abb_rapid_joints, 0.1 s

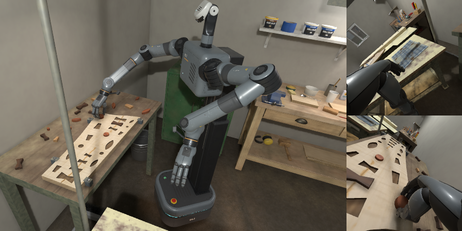R joints 50 56 -82 64 -56 24 129, 622 -225 889, -1 2 -100, 77 64 1, 33, tips 17 22 123, 26 72 125, 6 71 124, -14 42 57. L joints 62 119 -103 134 -147 52 -67, 322 456 984, 0 0 -100, -60 -80 0, 96, tips 17 13 122, 29 -106 123, 6 -107 125, -18 -107 121. Torso joints 797. Base. Camera 645 1065 1725, -33 -77 -54, -94 33 11
T_ROB_R: MoveAbsJ [50.4,56.5,-81.8,63.9,-56.0,23.8,129.0], vmax, fine, tool0;
T_ROB_R: g_MoveTo 33.0;
T_ROB_R: Set_thumb [16.7,22.1,123.4];
T_ROB_R: Set_index [25.8,71.8,124.9];
T_ROB_R: Set_middle [5.6,71.5,124.5];
T_ROB_R: Set_ring [-13.5,42.4,57.0];
T_ROB_L: MoveAbsJ [61.6,119.3,-103.0,133.6,-147.2,52.4,-67.0], vmax, fine, tool0;
T_ROB_L: g_MoveTo 96.0;
T_ROB_L: Set_thumb [16.9,12.6,122.0];
T_ROB_L: Set_index [29.1,-106.0,123.5];
T_ROB_L: Set_middle [5.6,-106.9,124.6];
T_ROB_L: Set_ring [-18.0,-107.0,121.0];
Set_torso [796.9];
Set_base [0.0,0.0,0.0];

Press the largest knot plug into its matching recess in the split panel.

T_ROB_R: MoveAbsJ [50.1,56.1,-81.7,63.5,-55.8,23.7,128.7], vmax, fine, tool0;
T_ROB_R: g_MoveTo 18.2;
T_ROB_R: Set_thumb [18.2,31.6,121.5];
T_ROB_R: Set_index [25.8,66.2,123.9];
T_ROB_R: Set_middle [5.6,68.3,123.5];
T_ROB_R: Set_ring [-13.3,41.7,57.2];
Set_base [-0.2,0.0,0.0];
